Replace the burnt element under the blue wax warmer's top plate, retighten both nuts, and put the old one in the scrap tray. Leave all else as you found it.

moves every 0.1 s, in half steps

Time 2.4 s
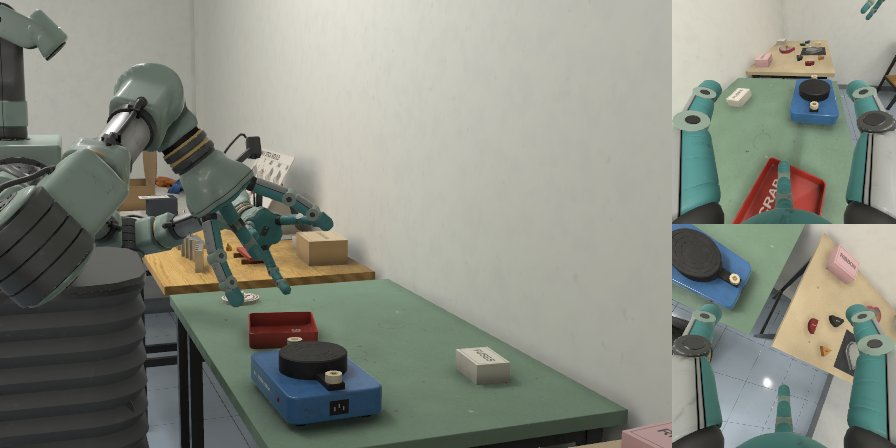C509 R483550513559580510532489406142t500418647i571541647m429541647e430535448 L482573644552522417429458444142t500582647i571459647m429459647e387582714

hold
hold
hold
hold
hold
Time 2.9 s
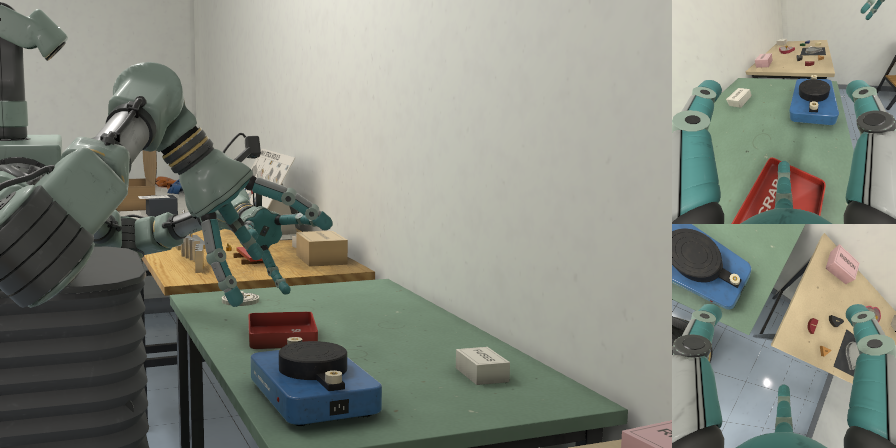C509 R482550514559580510532488406142t500418647i571541647m429541647e430535448 L481573644552522417429458444142t500582647i571459647m429459647e387582714

R501502504507512503500t500508500i493496500m507496500 L499498491507500500500t500492500i493504500m507504500
R502506510516524506500t500512500i490494500m510494500 L498500484514500500500t500488500i489506500m511506500
R508512519530542511500t500511500i490494500m510494500 L500502473524500500500t500489500i490506500m510506500
R512516524539556514500t500509499i491495499m509495499 L503504466530500501500t500491500i491505500m509505500
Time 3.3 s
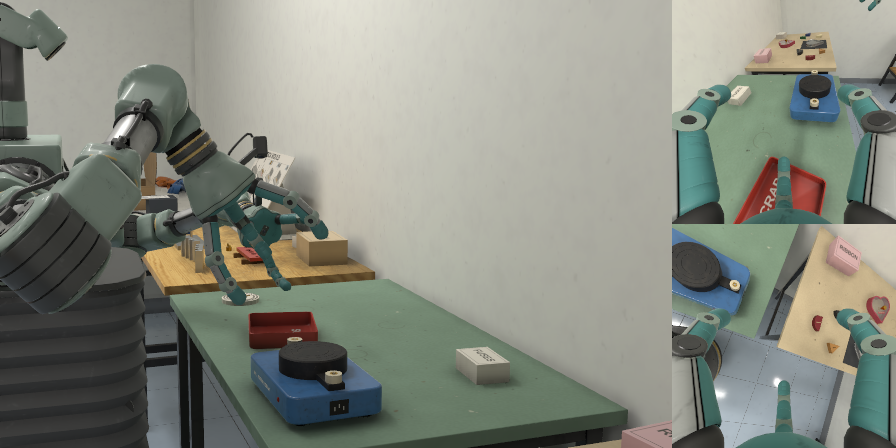C509 R483551515558581510520497402126t500429647i561535647m439535647e435537450 L482573641552528419429462441126t500571647i561465647m439465647e389579715

R514518530543568516500t500506500i491495500m509495500 L502504462534502500500t500494500i490506500m510506500
R515518531544574518500t500505500i491495500m509495500 L503502459536502502500t500495500i490506500m510506500
R516520533544576518500t500505500i490494500m510494500e555502532 L501502460537502501500t500495500i491505500m509506500
R516520533544576518500t500507500i490494500m510494500e539490524 L503502459537504501500t500493500i490506500m510506500
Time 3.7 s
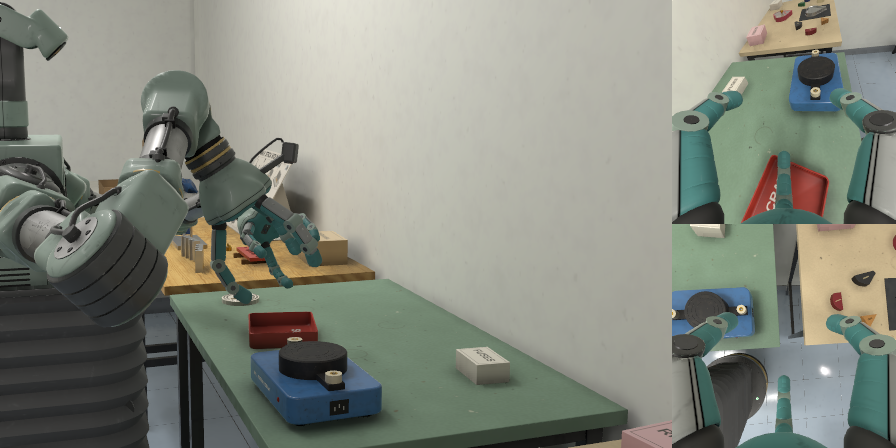C509 R486555520553584508482521404108t500435647i552530647m448530647e447541456 L482575635551542425428473436107t500565647i552470647m448470647e398573715

R515520531543578516500t500508500i490494500m510494500e532486521 L501504460538504502500t500492500i490506500m510506500
R513522532543578516500t500508500i490494500m510494500e536494523 L503506459537504503500t500492500i490506500m510505500
R516524533542580517500t500508500i490494500m510494500e537498525 L503506459535504505500t500492500i490506500m510506500
R516526533540580518500t500508500i490494500m510494500e538500530 L503508459535506505500t500492500i490506500m510506500
